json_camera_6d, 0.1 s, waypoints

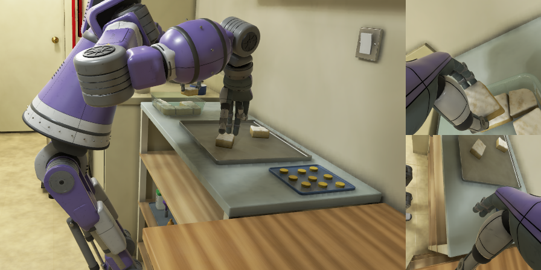R 58 -13 970, -14 99 4, 25 0 97, 96, tips 15 -12 123, 23 106 124, 6 106 125, -10 40 66. L -56 -208 1840, -8 96 28, -81 11 -58, 57, tips 15 -11 125, 24 -83 125, 6 -83 125, -10 -43 56. Base. Camera 441, 7 -95 -29
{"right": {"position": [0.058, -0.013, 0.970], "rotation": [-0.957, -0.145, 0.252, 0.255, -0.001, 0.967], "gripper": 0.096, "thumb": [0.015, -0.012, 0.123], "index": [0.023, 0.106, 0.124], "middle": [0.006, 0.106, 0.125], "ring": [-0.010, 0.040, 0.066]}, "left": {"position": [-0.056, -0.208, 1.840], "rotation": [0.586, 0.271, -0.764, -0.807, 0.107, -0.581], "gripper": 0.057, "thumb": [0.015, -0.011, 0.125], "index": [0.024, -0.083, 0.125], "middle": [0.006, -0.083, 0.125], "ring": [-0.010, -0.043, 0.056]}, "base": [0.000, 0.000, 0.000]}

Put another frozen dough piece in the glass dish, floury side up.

{"right": {"position": [0.058, -0.014, 0.970], "rotation": [-0.956, -0.145, 0.256, 0.258, 0.000, 0.966], "gripper": 0.096, "thumb": [0.015, -0.012, 0.123], "index": [0.023, 0.106, 0.124], "middle": [0.005, 0.106, 0.125], "ring": [-0.010, 0.040, 0.066]}, "left": {"position": [-0.102, -0.226, 1.889], "rotation": [0.402, 0.289, -0.869, -0.913, 0.055, -0.404], "gripper": 0.043, "thumb": [0.016, -0.026, 0.123], "index": [0.024, -0.074, 0.125], "middle": [0.006, -0.077, 0.124], "ring": [-0.010, -0.043, 0.056]}, "base": [0.000, 0.000, 0.001]}
